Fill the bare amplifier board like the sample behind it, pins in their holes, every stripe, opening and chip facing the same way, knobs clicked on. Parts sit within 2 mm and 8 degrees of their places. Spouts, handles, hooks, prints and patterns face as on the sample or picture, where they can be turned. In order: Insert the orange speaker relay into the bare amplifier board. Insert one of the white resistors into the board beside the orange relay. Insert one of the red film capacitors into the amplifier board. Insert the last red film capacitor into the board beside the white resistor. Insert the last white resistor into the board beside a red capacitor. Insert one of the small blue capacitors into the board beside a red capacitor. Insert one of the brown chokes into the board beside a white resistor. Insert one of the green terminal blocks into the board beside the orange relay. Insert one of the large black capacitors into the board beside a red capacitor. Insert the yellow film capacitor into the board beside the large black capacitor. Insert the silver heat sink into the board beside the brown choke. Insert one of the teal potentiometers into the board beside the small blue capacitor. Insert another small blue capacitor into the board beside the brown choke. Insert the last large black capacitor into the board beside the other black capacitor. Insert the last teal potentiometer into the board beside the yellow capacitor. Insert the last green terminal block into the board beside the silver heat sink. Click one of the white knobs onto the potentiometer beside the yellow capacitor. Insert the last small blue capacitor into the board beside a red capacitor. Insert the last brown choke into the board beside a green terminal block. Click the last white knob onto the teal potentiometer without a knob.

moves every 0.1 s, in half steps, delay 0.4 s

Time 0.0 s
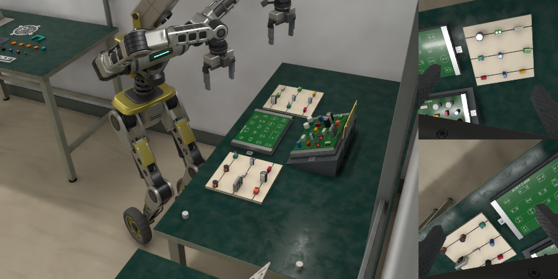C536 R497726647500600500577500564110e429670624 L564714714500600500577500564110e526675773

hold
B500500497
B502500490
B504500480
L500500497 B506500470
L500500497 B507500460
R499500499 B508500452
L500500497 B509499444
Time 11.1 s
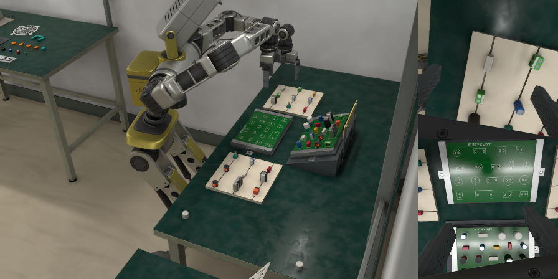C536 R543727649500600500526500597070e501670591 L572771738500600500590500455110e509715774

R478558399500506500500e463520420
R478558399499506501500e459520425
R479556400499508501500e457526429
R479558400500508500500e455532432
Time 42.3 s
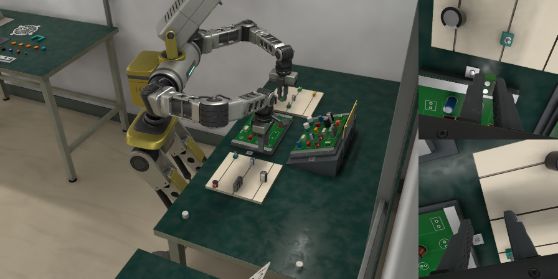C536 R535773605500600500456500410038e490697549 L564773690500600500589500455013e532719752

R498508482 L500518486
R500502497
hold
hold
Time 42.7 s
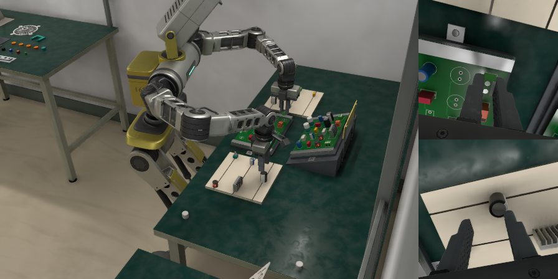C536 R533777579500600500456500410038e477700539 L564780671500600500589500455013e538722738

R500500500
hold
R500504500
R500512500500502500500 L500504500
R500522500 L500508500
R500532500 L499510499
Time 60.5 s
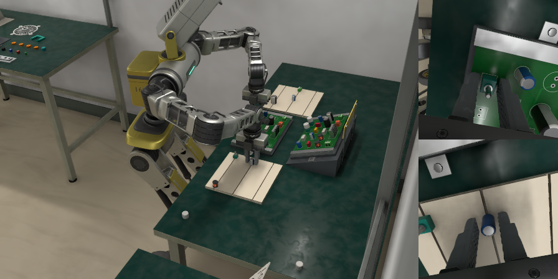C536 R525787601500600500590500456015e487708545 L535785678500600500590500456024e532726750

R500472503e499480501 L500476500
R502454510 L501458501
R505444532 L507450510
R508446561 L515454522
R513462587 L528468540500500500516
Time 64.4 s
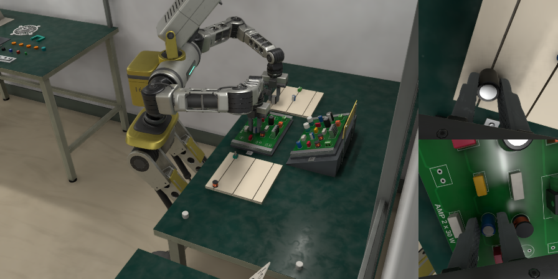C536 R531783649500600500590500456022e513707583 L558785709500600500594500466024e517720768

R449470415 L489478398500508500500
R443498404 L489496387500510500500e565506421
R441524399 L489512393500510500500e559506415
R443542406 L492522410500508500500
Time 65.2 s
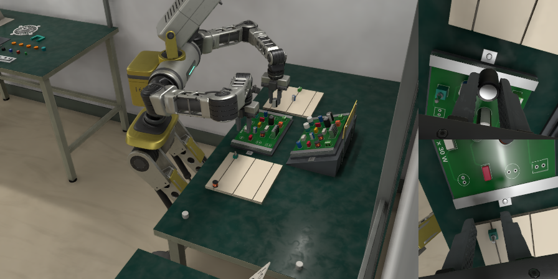C536 R517769625500600500590500456030e498698557 L555774682500600501591500458024e533719750

hold
hold
R500500500
hold
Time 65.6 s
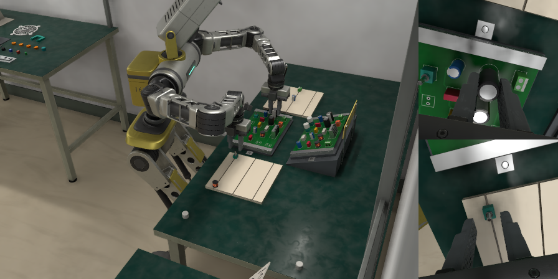C536 R510779613500600500590500456030e489702547 L554779673500600501590501456024e536722742

L500500500
R500508500 L500502500
R500520500 L500506500
R499534499 L500508500
R499542499 L500510500
R500532500 L499508499
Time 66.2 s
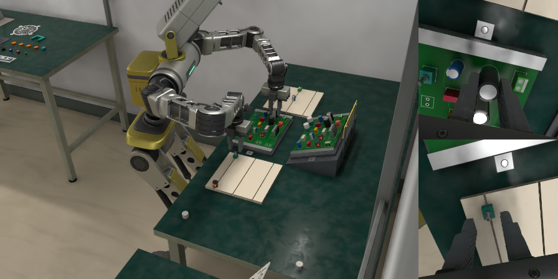C536 R509780613500600500590500456030e489702547 L554780673500600501590500456024e536722743

R500518500 L500508500
hold
hold
hold
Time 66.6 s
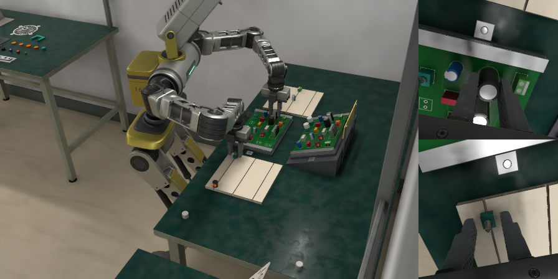C536 R509786612500600500590500456030e490706548 L554781673500600501590500456024e536723743

R500500500500500500470 L500500500499498501510
L500500500499498501509
L500500500500500500500
hold
hold
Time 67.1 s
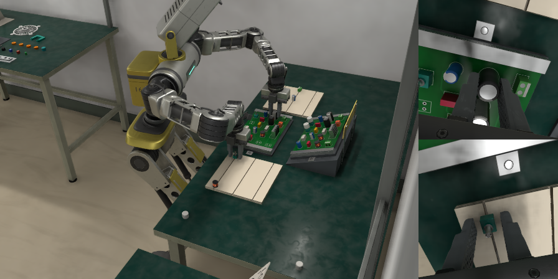C536 R509788612500600500590500456030e491708548 L554782673500600501590501456024e536723742

hold
R500494500 L500496500
R500486500 L500492500
R501470501 L500482500
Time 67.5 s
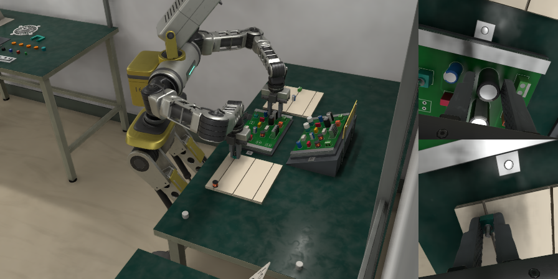C536 R509788612500600500590500456015e491708548 L554782673499600500590501457033e536724743

R503450508 L501470501
R509440522 L506462511
R515442542e526464531 L516464527
R523458560e544472550 L531476549500500500496
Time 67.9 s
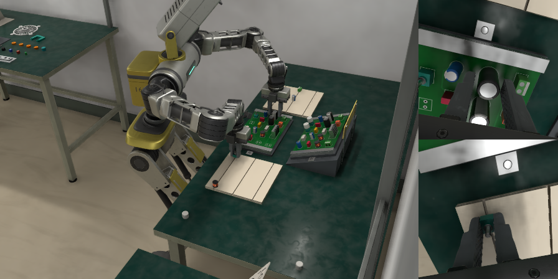C536 R509786612500600500590500456015e490707547 L554781673499600500590501456033e536723743

R527480573e554486562 L544490573
R530496579e555498570 L553496589
R530500581e551502574 L557498596
R530500581e546504577 L559500598
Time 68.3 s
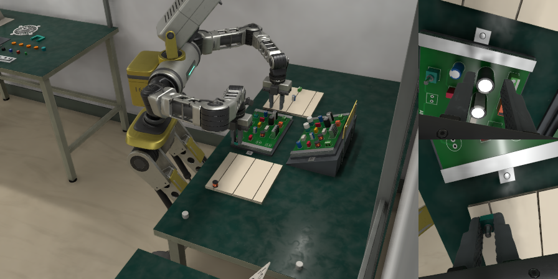C536 R512774619500600500590500456015e493700551 L557774677500600500590501456033e536720745

R530500581 L560500596
R530502579 L560502596
R530506579 L557506596501502499500
R530514579 L556516595
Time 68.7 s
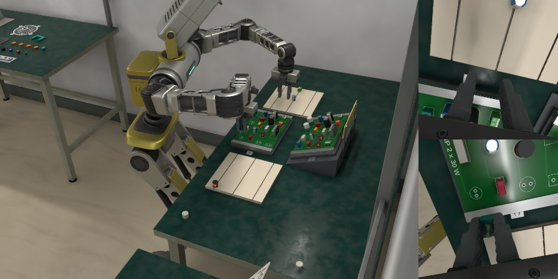C536 R518773636500600499590500456015e504699566 L568773696499600500590501456029e529718755

R529526577 L556528595e493500507
R526536566 L550538581
R519542549 L537542560499500499500
R511534529 L521534533
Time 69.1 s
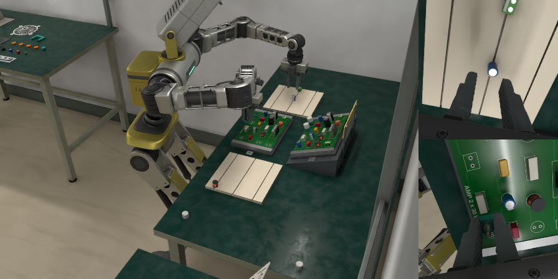C536 R524774653499600499590500456015e512701583 L581773717499600500590501456029e524718761

R505518513 L509516514
hold
L501502499
hold
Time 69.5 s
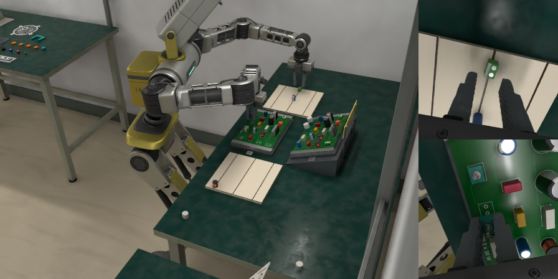C536 R529781666499600499590500456015e515707597 L590782733499600500590500456029e524719761

hold
hold
R501502499 L500504500500506500500
R501506499 L500510500500514500500
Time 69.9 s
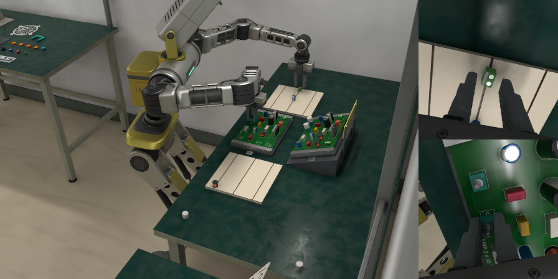C536 R529783667500600500590500456015e516708599 L591783734500600500590500456029e524720761

R500508500 L500518500500514500500
R500508500 L500522500500512500500
R500508500 L500518500
R500508500 L500510500
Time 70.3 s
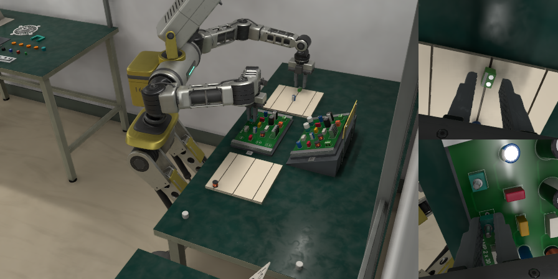C536 R530783667500600500590500456015e516708599 L591784734500600500588500453029e524720761

hold
hold
hold
R500500500500500500510 L500500500500500500472
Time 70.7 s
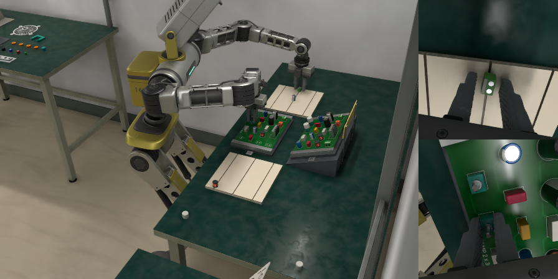C536 R530785667500600500590500456015e516709599 L591787734500600500585500447029e525722760

R500500500500500500508
hold
hold
R500496500 L500494500
R500490500 L500486500
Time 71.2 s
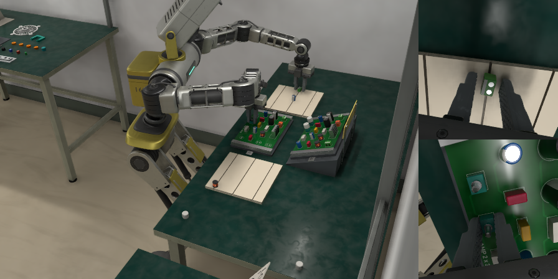C536 R530785667500600500590500456025e516710599 L591788734500600500585500447015e525722760

R499476499 L498466496
R499458499 L496442490500496500500
R500450486 L490430476500488500500
R496454463 L479434452500478500500
